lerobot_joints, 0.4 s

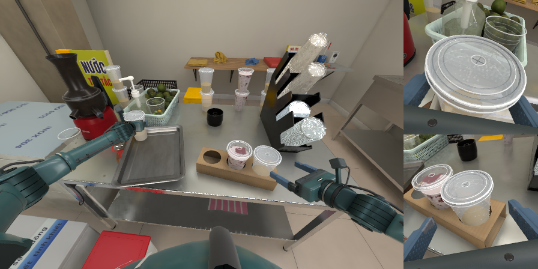R joints -5 72 -23 124 19 -16 -137, 461 -253 161, 80 44 -40, 48 -87 0, 106. L joints 52 46 -61 65 2 -31 -108, 712 428 143, 90 24 -37, 25 -97 -2, 96. Torso joints 440. Base. Head 6 39. Camera 114 9 579, 77 9 -63, 11 -99 0
{"right_j1.pos": -5.0, "right_j2.pos": 72.0, "right_j3.pos": -22.5, "right_j4.pos": 124.4, "right_j5.pos": 18.9, "right_j6.pos": -16.3, "right_j7.pos": -136.8, "right_grip.pos": 96, "left_j1.pos": 52.4, "left_j2.pos": 45.6, "left_j3.pos": -61.4, "left_j4.pos": 65.3, "left_j5.pos": 2.2, "left_j6.pos": -31.0, "left_j7.pos": -107.9, "left_grip.pos": 87, "t1.pos": 440.3, "forward.pos": 0.0, "left.pos": 0.0, "turn_left.pos": 0.0, "pan.pos": 6.3, "tilt.pos": 39.2}

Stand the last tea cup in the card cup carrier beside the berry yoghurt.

{"right_j1.pos": -32.9, "right_j2.pos": 79.0, "right_j3.pos": 6.5, "right_j4.pos": 131.3, "right_j5.pos": 18.8, "right_j6.pos": -14.7, "right_j7.pos": -130.7, "right_grip.pos": 96, "left_j1.pos": 52.3, "left_j2.pos": 45.4, "left_j3.pos": -61.2, "left_j4.pos": 65.4, "left_j5.pos": 1.8, "left_j6.pos": -31.7, "left_j7.pos": -107.6, "left_grip.pos": 83, "t1.pos": 440.3, "forward.pos": 0.2, "left.pos": 0.0, "turn_left.pos": 0.0, "pan.pos": 6.3, "tilt.pos": 39.2}
